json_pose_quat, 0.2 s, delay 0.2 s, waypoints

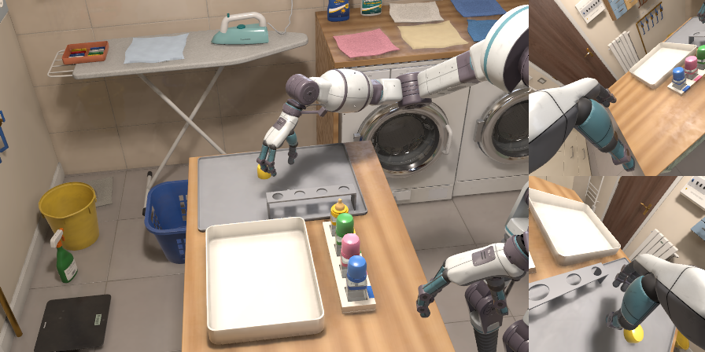R 607 -521 124, -1 1 -100, 97 24 0, 60, tips 21 18 153, 34 98 155, 9 99 155. L 599 353 352, 1 0 -100, -87 50 0, 119, tips 21 14 152, 30 -130 154, 6 -130 154. Base. Camera 1194 942 1268, -27 -75 -60, -92 38 -6
{"right": {"position": [0.607, -0.521, 0.124], "rotation": [0.004, -0.617, -0.787, -0.001], "gripper": 0.060, "thumb": [0.021, 0.018, 0.153], "index": [0.034, 0.098, 0.155], "middle": [0.009, 0.099, 0.155]}, "left": {"position": [0.599, 0.353, 0.352], "rotation": [0.004, -0.501, 0.865, 0.000], "gripper": 0.119, "thumb": [0.021, 0.014, 0.152], "index": [0.030, -0.130, 0.154], "middle": [0.006, -0.130, 0.154]}, "base": [0.000, 0.000, 0.000]}

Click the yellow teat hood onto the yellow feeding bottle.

{"right": {"position": [0.622, -0.636, 0.083], "rotation": [0.001, -0.632, -0.775, 0.004], "thumb": [0.021, 0.017, 0.153]}, "left": {"position": [0.600, 0.353, 0.352], "rotation": [0.003, -0.504, 0.864, 0.000]}}
